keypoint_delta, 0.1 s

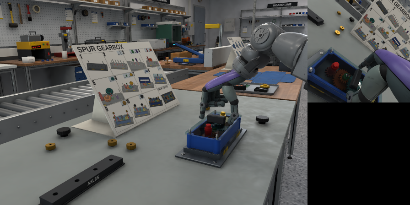R 161 213 652, -2 100 -2, -84 -1 54, 38, tips 14 7 122, 15 87 123, 7 34 81, -8 30 73, -18 31 65. Base. Camera 1137, -1 25 97, 100 2 0

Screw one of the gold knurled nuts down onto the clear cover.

R500495501504499497496499502t500500500i500501500m500501505r499501503l500501503 B500500500
